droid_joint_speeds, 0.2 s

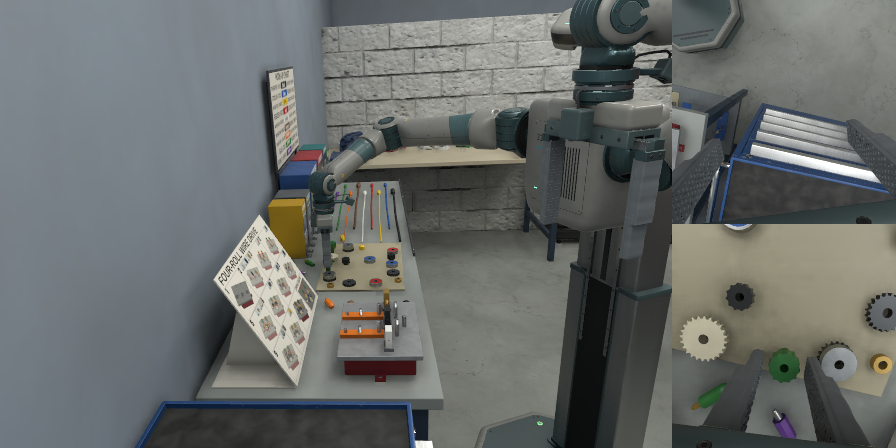R joints 83 60 -102 91 -94 72 -132, 602 -457 49, 0 0 -100, 29 96 0, 43. L joints -17 127 23 96 126 -88 18, 510 491 449, 0 0 -100, 0 100 0, 128. Torso joints 815. Base. Camera 994 969 684, -27 -91 -33, -95 30 -5

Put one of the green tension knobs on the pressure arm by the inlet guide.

[0.00, 0.00, 0.00, 0.00, 0.00, 0.00, 0.00, 1.00, 0.00, 0.00, 0.00, 0.00, 0.00, 0.00, 0.00, 0.00, 0.000, 0.000, 0.000, 0.00]
